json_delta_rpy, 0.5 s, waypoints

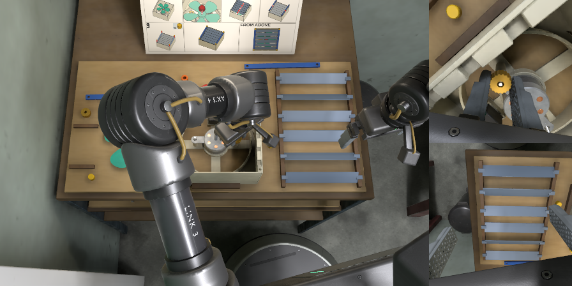R 355 -127 256, 0 0 -100, 0 100 0, 110. L 477 110 72, 0 0 -100, -39 92 0, 24. Base. Camera 168 260 1045, 30 -9 -95, -25 -97 1

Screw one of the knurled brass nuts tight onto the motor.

{"right": {"position": {"x": 0.2, "y": 0.3, "z": -0.1}}, "left": {"position": {"x": 0.0, "y": 0.1, "z": -0.1}, "rotation": {"roll": 0.0, "pitch": 0.0, "yaw": -17.3}, "grip": 0.00}}
